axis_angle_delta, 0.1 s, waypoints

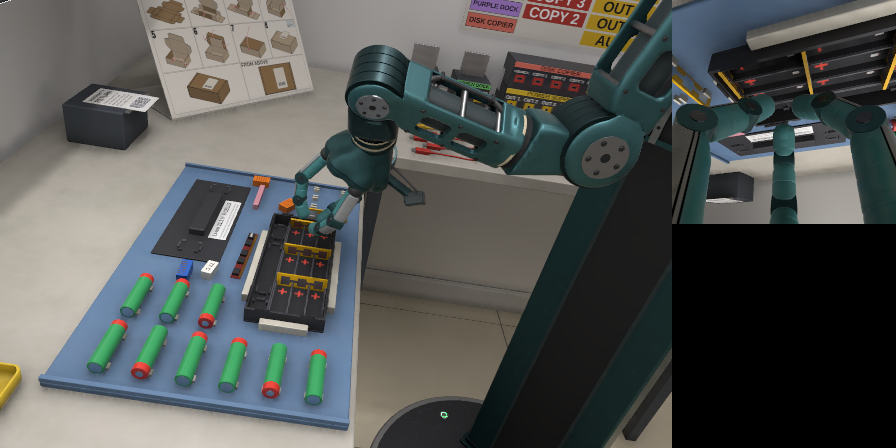R 336 -293 886, 26 -32 -91, 97 8 25, 18, tips 0 -17 152, 14 8 152, -15 9 152. Base. Camera 769 194 1296, -59 -60 -54, -77 62 14

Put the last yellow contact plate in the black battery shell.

position: -2.1 -1.7 0.2; rotation: 0.10 -0.51 -0.86 39.5; gripper: 1.8; thumb: 0.0 0.0 0.0; index: 0.0 -0.1 0.0; middle: 0.0 0.0 0.0
base: 0.0 0.0 0.0
